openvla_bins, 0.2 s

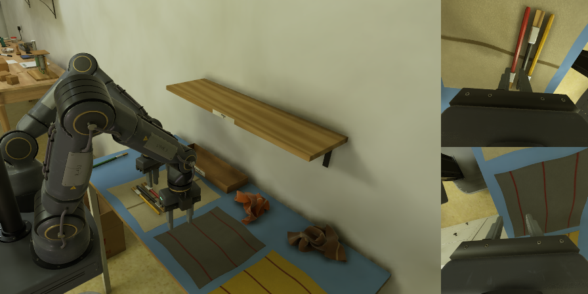R -121 222 963, -6 87 48, 85 -20 48, 50. L -259 136 1242, -6 88 48, -65 33 -69, 18. Base. Camera 784, 6 -88 -48

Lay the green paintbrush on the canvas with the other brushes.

128 128 128 128 128 128 116 114 116 137 130 104 115 48 128 128 128
